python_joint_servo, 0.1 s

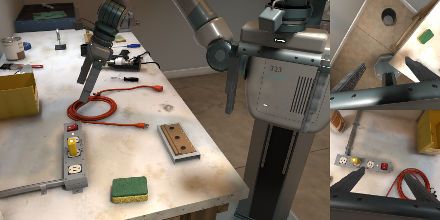R joints 17 137 -30 127 -83 48 -111, 400 -613 1086, 32 -32 -89, -70 -71 0, 128. L joints 127 11 -93 85 -54 97 -105, 522 -24 1223, 0 0 -100, 0 -100 0, 128. Torso joints 648. Camera 1028 24 1510, -76 -40 -51, -47 88 1
right.servo_j([0.302, 2.393, -0.522, 2.214, -1.445, 0.842, -1.933])
right.gripper.move(0.128)
left.servo_j([2.222, 0.199, -1.619, 1.489, -0.940, 1.701, -1.826])
left.gripper.move(0.128)
torso.move(0.648)

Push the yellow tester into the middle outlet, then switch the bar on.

finish()
